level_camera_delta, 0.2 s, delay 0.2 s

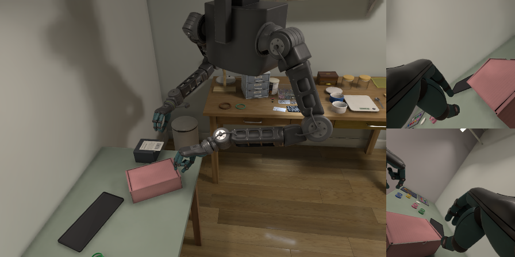R -218 733 1107, -28 74 -61, -32 -67 -67, 30, tips 15 24 124, 24 69 125, 6 69 125, -10 40 66. L -112 766 847, -48 84 -25, 86 51 7, 9, tips 15 -30 125, 16 -64 125, 6 -44 74, -10 -40 66. Base. Camera 925, -4 55 83, 100 7 0

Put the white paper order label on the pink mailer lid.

R499500501500500500499t500500500i500500500m500500500r500500500 L499500502500500500500t500500500i500500500m500501499r500500500 B482523454
